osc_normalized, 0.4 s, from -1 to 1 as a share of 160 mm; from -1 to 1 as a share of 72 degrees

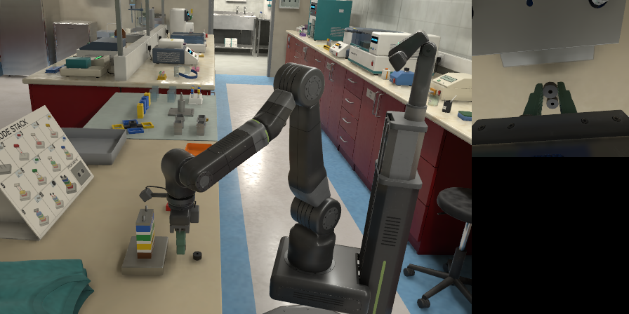R 388 318 41, 0 0 -100, 28 -96 0, 23. Base. Camera 65 1204 664, 20 -91 -37, -97 -23 4

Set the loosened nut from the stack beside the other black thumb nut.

[-0.003, 0.000, -0.130, 0.000, 0.000, 0.000, 0.67, 0.000, 0.000, 0.000]
